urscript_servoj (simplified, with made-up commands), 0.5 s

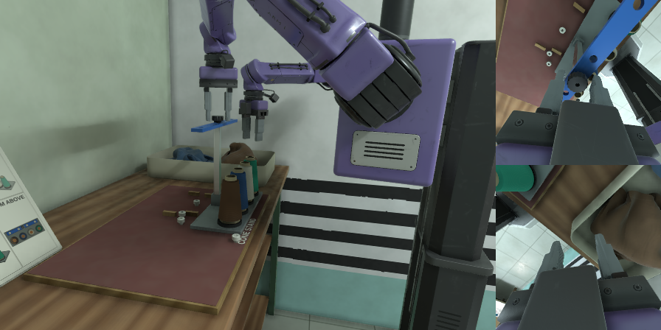R joints 112 61 72 115 -46 -105 19, 454 -239 186, 0 0 -100, 91 -41 0, 50. L joints 134 18 62 97 -22 -92 33, 449 25 272, 0 0 -100, -85 -53 0, 40. Torso joints 736. Base. Camera 62 762 341, 37 -90 -23, -92 -38 3
right: servoj([1.9618, 1.0639, 1.2562, 2.0101, -0.8067, -1.8371, 0.3403])
right: rq_move(118)
left: servoj([2.3342, 0.3177, 1.0883, 1.6981, -0.3826, -1.6047, 0.5744])
left: rq_move(147)
set_torso([0.736])
set_base([0.000, 0.000, 0.0000])

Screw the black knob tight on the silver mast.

right: servoj([1.9632, 1.0646, 1.2567, 2.0107, -0.8057, -1.8380, 0.3408])
left: servoj([2.5801, 0.1484, 0.8090, 1.6997, -0.1358, -1.3934, 1.5215])
set_base([0.000, 0.000, -0.0002])
